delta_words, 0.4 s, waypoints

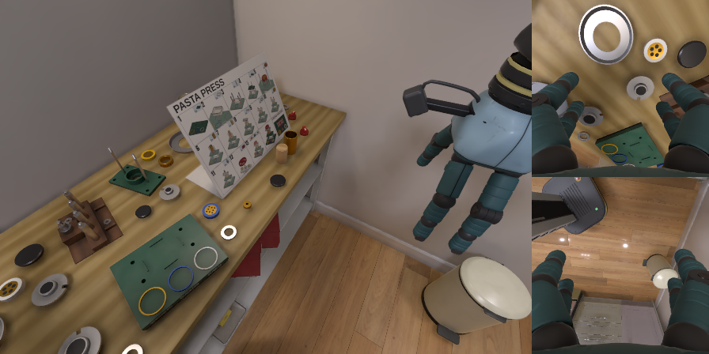R 224 237 186, 0 100 0, 43 0 90, 112, tips 19 -66 131, 19 66 131, -19 66 131, -19 -66 131. L -576 439 109, -2 100 -1, -24 0 97, 88, tips 19 52 131, 19 -52 131, -19 -52 131, -19 52 131. Base. Head -4 48. Camera 611, 0 74 67, 100 0 0

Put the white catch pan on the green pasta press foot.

R up 1 tipaway 0t500500500i500500500m500500500r500500500 L left 110 down 20 near 20 cw 18 tipleft 5 open 1t500500499i500500500m500500500r500500500 B500500500
